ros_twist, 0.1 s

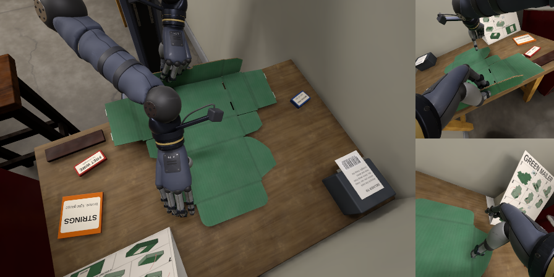R 742 -91 85, 18 9 -98, 93 -33 14, 96, tips 15 -12 123, 21 106 124, 4 107 125, -13 107 122, -28 103 103. L 415 -42 101, 7 -35 -93, -100 3 -9, 0, tips 16 -38 123, 24 -49 125, 6 -50 124, -10 -40 59, -21 -40 54. Base. Camera 844 -111 631, -35 19 -92, 39 92 5

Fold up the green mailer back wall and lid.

right_twist: {linear: {x: 0.000, y: 0.000, z: 0.000}, angular: {x: 0.00, y: 0.00, z: 0.00}}
right_gripper: {position: 0.096}
right_thumb: {thumb_x: 0.000, thumb_y: 0.000, thumb_z: 0.000}
right_index: {index_x: 0.000, index_y: 0.000, index_z: 0.000}
right_middle: {middle_x: 0.000, middle_y: 0.000, middle_z: 0.000}
right_ring: {ring_x: 0.000, ring_y: 0.000, ring_z: 0.000}
right_little: {little_x: 0.000, little_y: 0.000, little_z: 0.000}
left_twist: {linear: {x: -0.048, y: -0.019, z: 0.059}, angular: {x: -0.15, y: 0.10, z: 0.09}}
left_gripper: {position: 0.000}
left_thumb: {thumb_x: 0.000, thumb_y: 0.000, thumb_z: 0.000}
left_index: {index_x: 0.000, index_y: 0.000, index_z: 0.000}
left_middle: {middle_x: 0.000, middle_y: 0.000, middle_z: 0.000}
left_ring: {ring_x: 0.000, ring_y: 0.000, ring_z: 0.000}
left_little: {little_x: 0.000, little_y: 0.000, little_z: 0.000}
cmd_vel: {linear: {x: 0.000, y: 0.000}, angular: {z: 0.00}}
